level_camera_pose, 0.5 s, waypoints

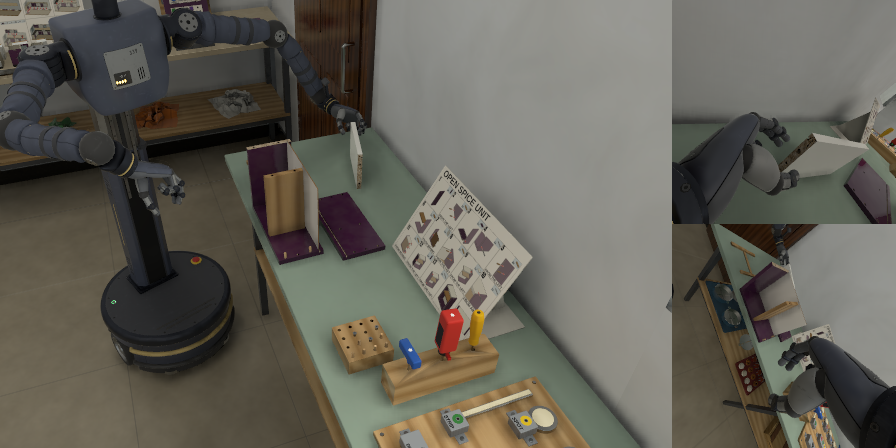R -405 890 1179, 27 94 -21, 63 0 78, 45, tips 15 17 125, 24 77 126, 6 77 125, -10 40 66, -21 39 60. L 65 1136 1958, 9 34 -94, -100 0 -9, 45, tips 15 -17 124, 24 -77 125, 6 -77 126, -10 -40 66, -21 -39 60. Base. Camera 2086, 0 63 78, 100 -1 0
R399723545527594479563500578045t500500500i500500500m500500500r500500500l500500500 L516784740509534406400500491045t500500500i500500500m500500500r500500500l500500500 B500500500

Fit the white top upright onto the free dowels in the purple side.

L518788727508534406400500492045r500499500
